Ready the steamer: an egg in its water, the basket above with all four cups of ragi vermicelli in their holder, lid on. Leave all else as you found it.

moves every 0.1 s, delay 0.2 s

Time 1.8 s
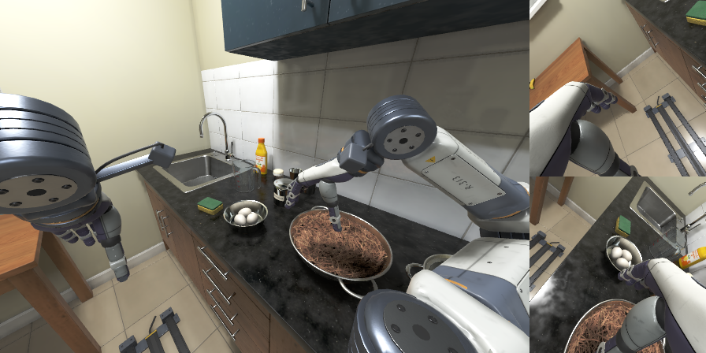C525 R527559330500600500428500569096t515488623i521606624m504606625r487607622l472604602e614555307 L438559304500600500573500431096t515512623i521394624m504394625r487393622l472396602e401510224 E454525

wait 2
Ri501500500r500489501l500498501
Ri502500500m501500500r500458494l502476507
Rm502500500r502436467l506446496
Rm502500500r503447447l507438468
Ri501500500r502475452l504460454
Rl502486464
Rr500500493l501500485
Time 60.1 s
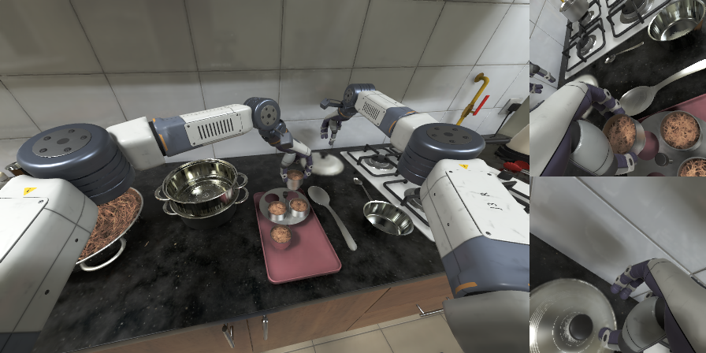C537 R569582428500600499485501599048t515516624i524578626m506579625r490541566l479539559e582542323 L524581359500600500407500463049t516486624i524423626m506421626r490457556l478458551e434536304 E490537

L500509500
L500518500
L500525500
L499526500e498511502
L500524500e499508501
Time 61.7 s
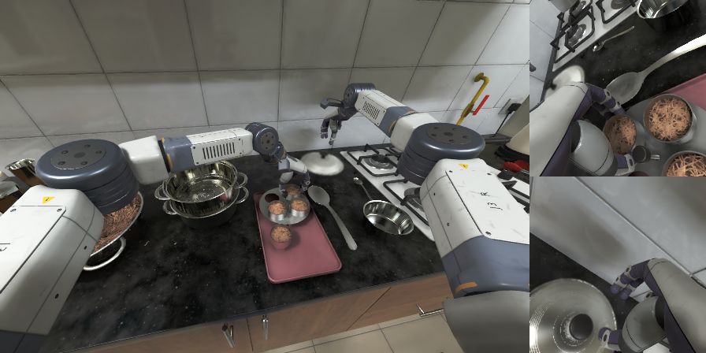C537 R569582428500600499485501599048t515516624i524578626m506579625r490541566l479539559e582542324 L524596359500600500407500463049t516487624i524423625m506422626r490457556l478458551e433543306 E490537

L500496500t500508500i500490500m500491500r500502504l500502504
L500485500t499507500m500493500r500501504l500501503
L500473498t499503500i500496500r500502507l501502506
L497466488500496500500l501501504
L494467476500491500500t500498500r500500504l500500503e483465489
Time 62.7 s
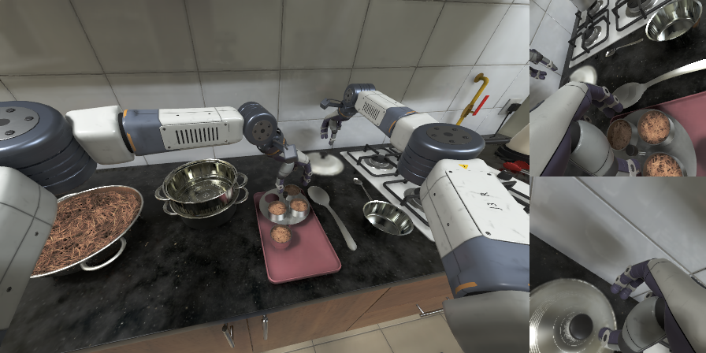C537 R569582428500600499485501599048t515516624i524578626m506579625r490541566l479539559e582542324 L520581346500600501415500448067t515494625i524413626m506412626r490459564l478461558e425526299 E490537

L487501455499483500500e494465477
L488501460499485500500e498470479
L491501468499488500500
L495501482499493500500
hold
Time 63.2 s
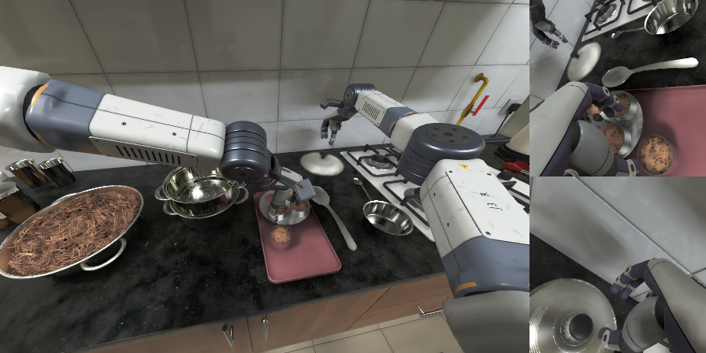C537 R569582428500600499485501599048t515516624i524578626m506579625r490541566l479539559e582542324 L513581322500600501435501424067t515494624i524413626m506412626r490459566l479461559e419507287 E490537

hold
hold
hold
L500509500
L500519500
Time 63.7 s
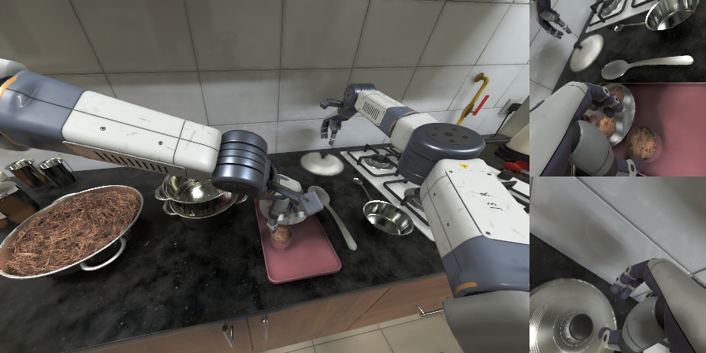C537 R569582428500600499485501599048t515516624i524578626m506579625r490541566l479539559e582542323 L513581319500600500438500422067t515494624i524413626m506412626r490459566l479461559e419506286 E490537

L500527500
L501529500
L501525500500499500500e507509509
L500520500
L500513500
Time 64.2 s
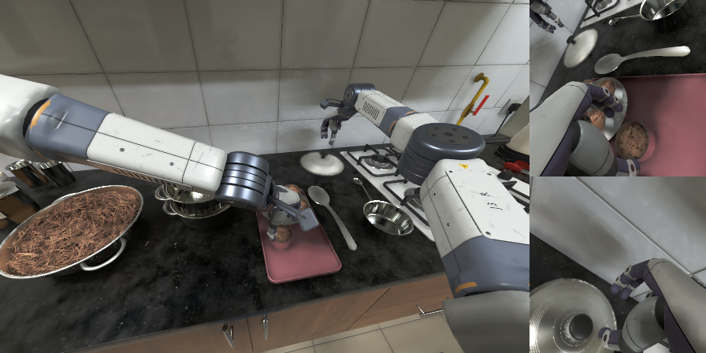C537 R569582428500600499485501599048t515516624i524578626m506579625r490541566l479539559e582542323 L513592319500600500438500422067t515494624i524413626m506412626r490459566l479461559e422511290 E490537

L499510500
L499505500
L500502500
hold
hold
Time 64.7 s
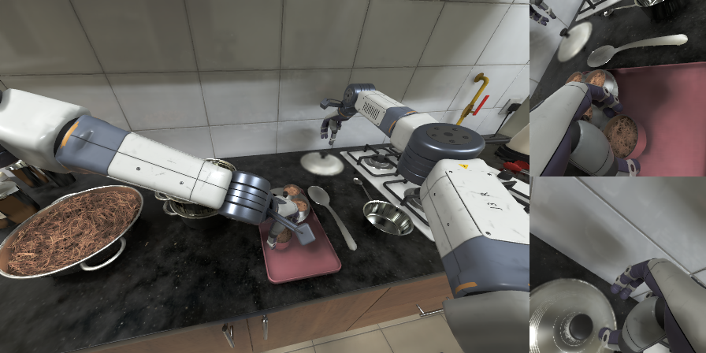C537 R569582428500600499485501599048t515516624i524578626m506579625r490541566l479539559e582542323 L513598319500600500438500421067t515494624i524413626m506412626r490459566l479461559e422513292 E490537

hold
Lt500489500i500511500m500512500
Lt500488500
Lt500489500i500511500m500512500
Lt500504500i500502500m500501500
Lt500495499i499502499m500503498r500500499
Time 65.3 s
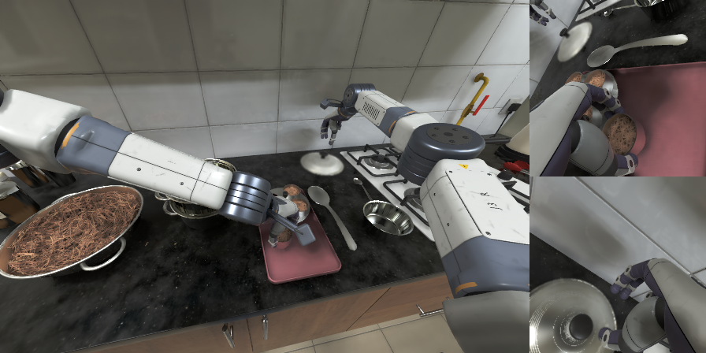C537 R569582428500600499485501599048t515516624i524578626m506579625r490541566l479539559e582542323 L513598319500600500438500421051t515488625i524422626m506421626r490459566l479461559e422513292 E490537

Lt501487498i499505499m500506498r500500497l500500497
Lt501480497i499507499m500508498
Lr500500497l501500497
L500491500t500482498i499510499m500510498r500500497l501499498
L500477500l501499498
L500463503r500500497l500500498
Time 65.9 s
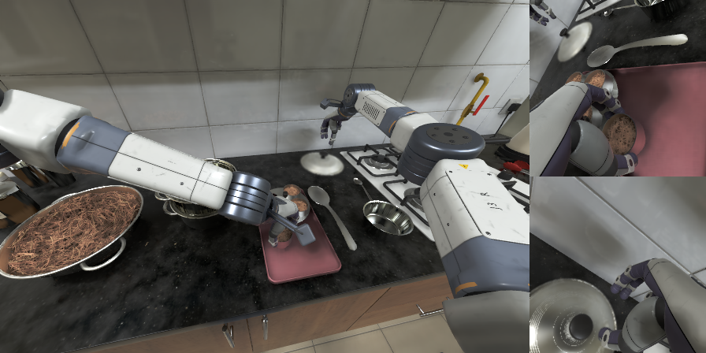C537 R569582428500600499485501599048t515516624i524578626m506579625r490541566l479539559e582542323 L513598319500600500438500421050t516486624i524422625m506421625r490459563l479461557e422513292 E490537

L499456507l500500498e494480483
L497460518500498500500t501481497r500499497l500500498
L496472533500496500500
L494485544499494500500i499508499r500499497l500499498
L494494549499493500500e505510509
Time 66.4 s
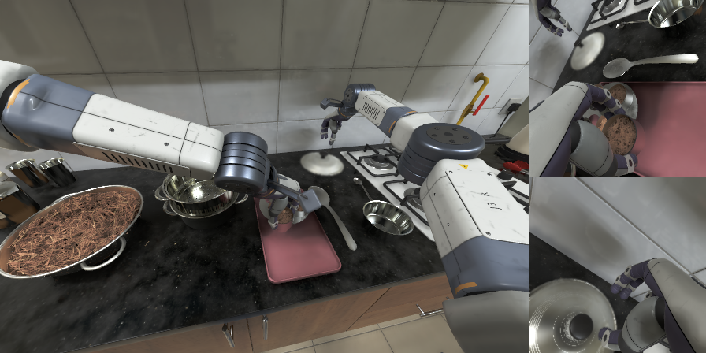C537 R569582428500600499485501599048t515516624i524578626m506579625r490541566l479539559e582542324 L512579324500600500440500420049t515487624i524423626m507422625r490459559l479460553e419506286 E490537

L494498549500493500500e508511511
L494500549501494500500r500499499l500499499e510512512
L494505543501494500500
L495511533501495500500
L497511520
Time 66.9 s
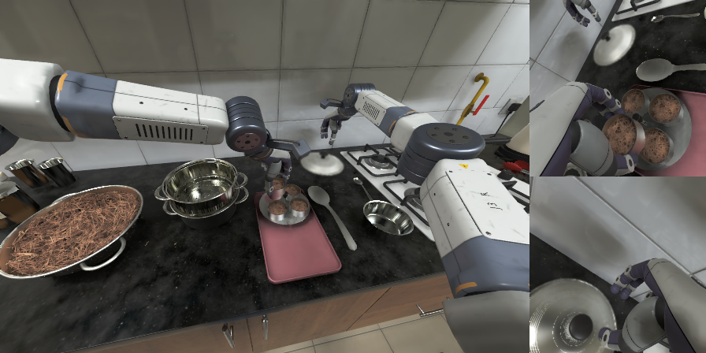C537 R569582428500600499485501599048t515516624i524578626m506579625r490541566l479539559e582542324 L509577348500600499449499414049t515487624i524423626m507422625r490458556l478458551e423513292 E490537

L499506509
L500501502
hold
hold
L500509500
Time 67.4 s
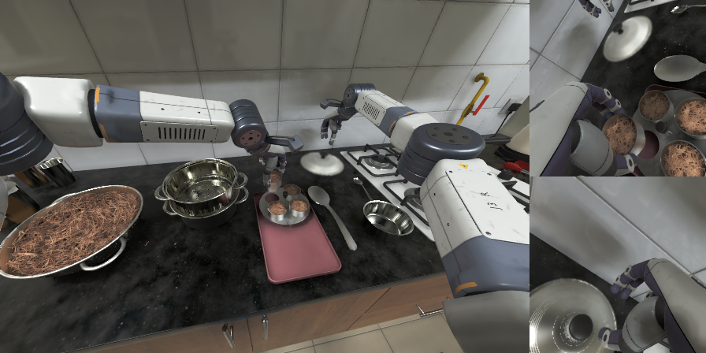C537 R569582428500600499485501599048t515516624i524578626m506579625r490541566l479539559e582542323 L508581356500600500452500412049t515487624i524423626m507422625r490458556l478458551e424515294 E490537

L500519500500499500500
L500527500e503508505
L500527500e503508505
L500523500e503508505
L500518500e502507504
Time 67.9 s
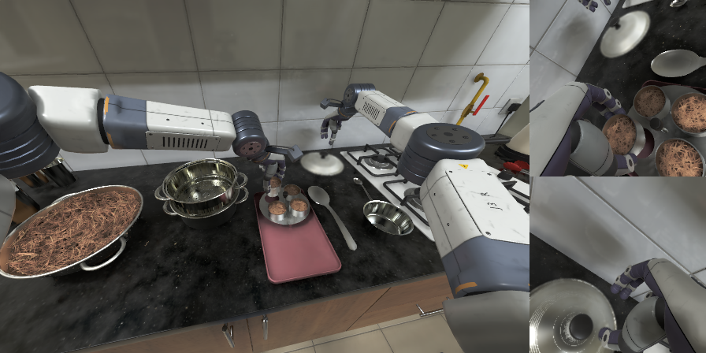C537 R569582428500600499485501599048t515516624i524578626m506579625r490541566l479539559e582542323 L508587356500600500453500412049t515487624i524423626m507422625r490458556l478458551e425518295 E490537

L500513500e502505503
L500509500e501503502
L500505500e501502501
Lt502482498e500501500
hold
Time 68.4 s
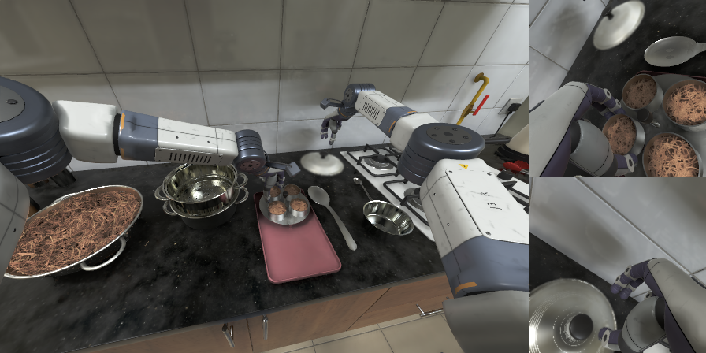C537 R569582428500600499485501599048t515516624i524578626m506579625r490541566l479539559e582542323 L507596356500600500453500412049t515487624i524423626m507422625r490458556l478458551e426521297 E490537

hold
hold
Lt500490499i499504499m500505499
L500499500t499500500i500501500m500501500
Lt500502500i500498500m500498500
L500498500t500504500i500496500m500496500
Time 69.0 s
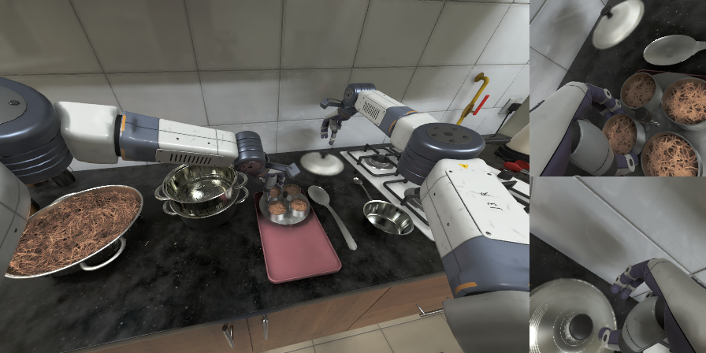C537 R569582428500600499485501599048t515516624i524578626m506579625r490541566l479539559e582542323 L508596356500600500453500412050t516487625i524423625m506422625r490458556l478458551e426521297 E490537

Lt500508500i500489500m500490500r500501502l500501501
L500496500r500501504l501503503
L500483500t500503500i500494500m500495500l500501504
L500468500500499500500r500501506l500501503e498486493
L503464497500493500500t500498500l500499504e505479491
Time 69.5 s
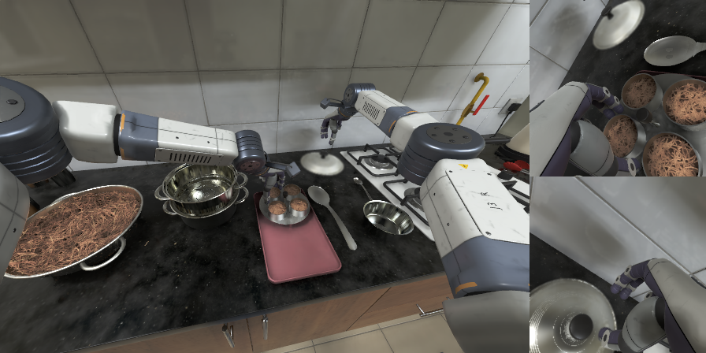C537 R569582428500600499485501599048t515516624i524578626m506579625r490541566l479539559e582542323 L508595356500600500453500412068t515496625i524412626m507412626r490459559l478460553e426520297 E490537

L507470494500486500500r500501505l501501504e514476490
L510481493500482500500r500500502l501501504e520479492
L510490494500481500500r500500502e523482493
L509497494499480500500e525486495
L509499494500481500500
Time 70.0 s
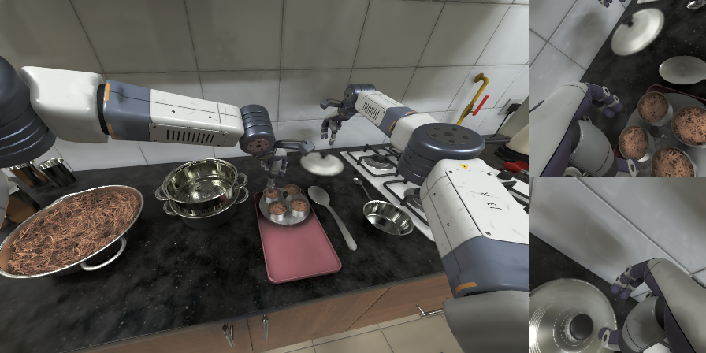C537 R569582428500600499485501599048t515516624i524578626m506579625r490541566l479539559e582542324 L510581354500600500471500404067t515494625i524412626m507412626r490460565l479461559e432510293 E490537

L509499493500481500500e522496500
L509499493500481500500e519502503
L509499493500480500500e518507506
L509500494500482500500e517509506
L506500496500489500500e511506504
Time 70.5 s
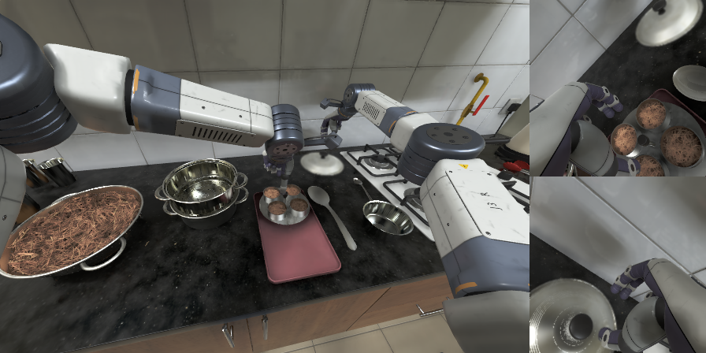C537 R569582428500600499485501599048t515516624i524578626m506579625r490541566l479539559e582542324 L515580350501600500505500400067t515494625i524412626m507412626r490460566l479461559e443508293 E490537

L502500498500495500500e505503502
hold
hold
hold
L501510501499501501500t500489500i500511500m500512500e499510506
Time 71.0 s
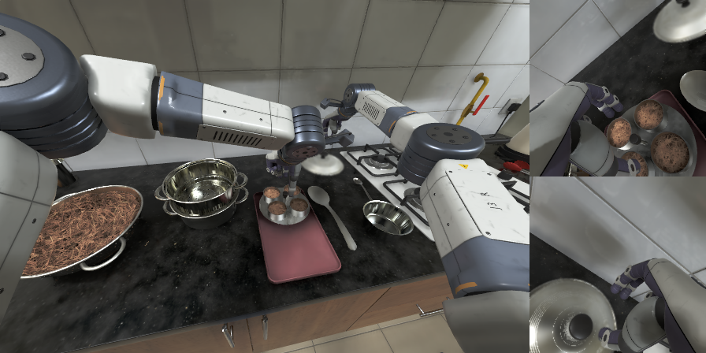C537 R569582428500600499485501599048t515516624i524578626m506579625r490541566l479539559e582542324 L517580349501600500519500402067t515494625i524412626m507412626r490460566l479461559e446510294 E490537

L502520501e498521512
L501524501t500489500i500511500m500512500e496525514
L500522501t500490500i500512500m500508500e495524513
L500516500t500491500i500506500m500506500e495520510
L500511499t500497500i499506500m500506500e497515507
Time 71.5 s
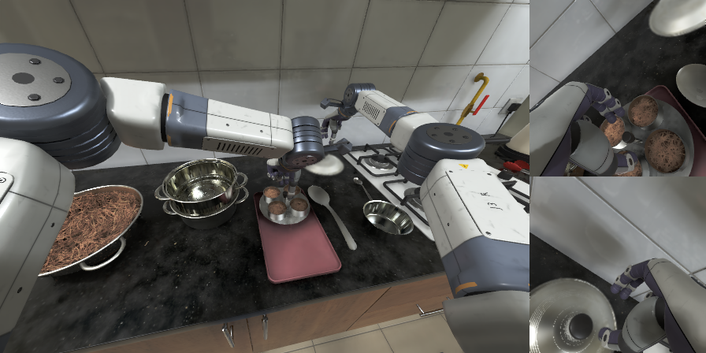C537 R569582428500600499485501599048t515516624i524578626m506579625r490541566l479539559e582542323 L517587349500600499519499402044t515483625i524423626m507425626r490460566l479461559e445519299 E490537

L500506499t500496500e498508503
Lt500497499i499505499m500503499
Lt500497500i500501500m500501500
hold
hold
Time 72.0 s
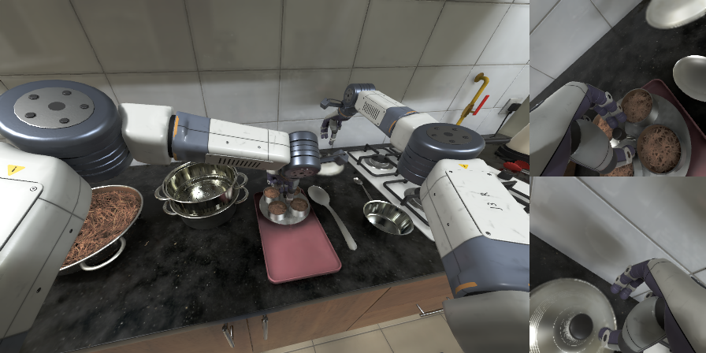C537 R569582428500600499485501599048t515516624i524578626m506579625r490541566l479539559e582542323 L517591349500600499518499402029t515476625i523431626m506432626r490460566l479461559e444523301 E490537

Lt500495500i500505500m500506500
Lt500494500i500506500
Li500506500m500506500
Lt499495500i500506500m500506500
Lt499495500i500506500m500506500
Lt500495500i500506500m500506500
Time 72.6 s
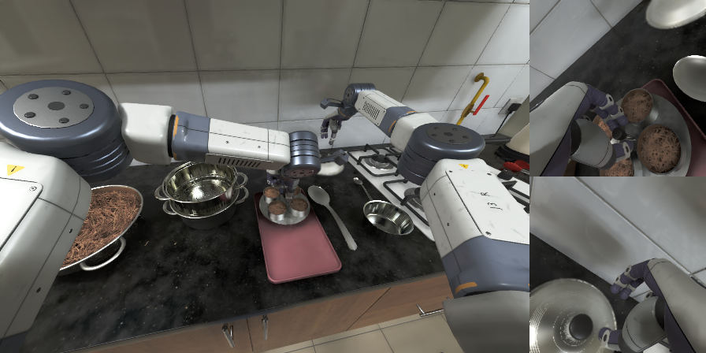C537 R569582428500600499485501599048t515516624i524578626m506579625r490541566l479539559e582542323 L517591349500600499518499402016t516469625i523438626m506438626r490460566l479461559e444523301 E490537

Lt500500499i500506499m500501499
Lt500500499i500506500
Lt500496499i500502500m500503499
Lt500490498i499502499m499506498r500500499
Lt501487497i499503498m499507498r500500497l500500497
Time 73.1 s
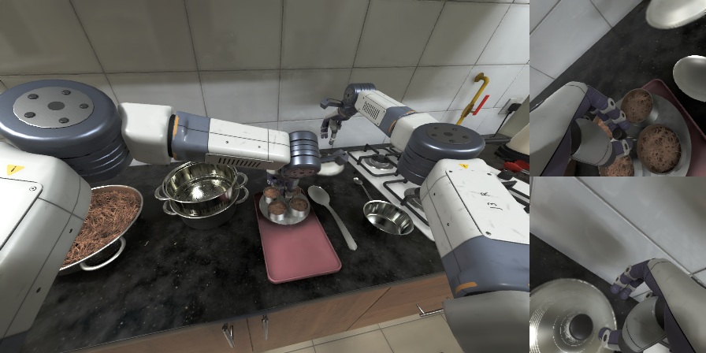C537 R569582428500600499485501599048t515516624i524578626m506579625r490541566l479539559e582542323 L517591349500600499518499402010t515468625i524444626m507441626r490460566l479461559e444522301 E490537

Ll501500497
L500493501i499504498r500500497e497502501
L500480501r500500497l501499497e494506503
L500465501i499505498m500507497e492510504
L500453500501501500500t500488496r500500497e493509503
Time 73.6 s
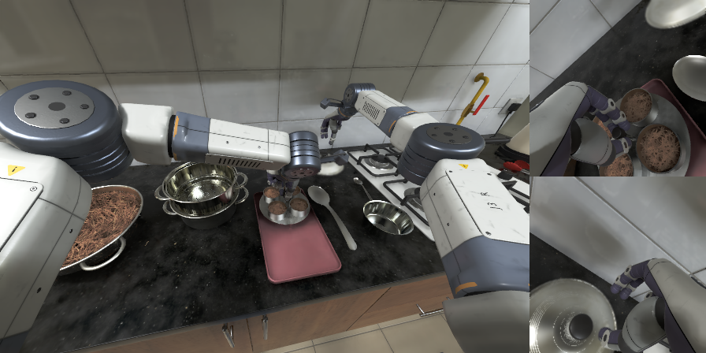C537 R569582428500600499485501599048t515516624i524578626m506579625r490541566l479539559e582542323 L517590349500600499518499402007t515465625i524445625m506442626r490460563l479461556e443524301 E490537

L500448499t500487496i499506498m500508496r500500497l500500498
L499447499500500500500l500500498
L495450499500500500500r499499497l500500498
L487455500t500487496l500499498
L474466501500502500500
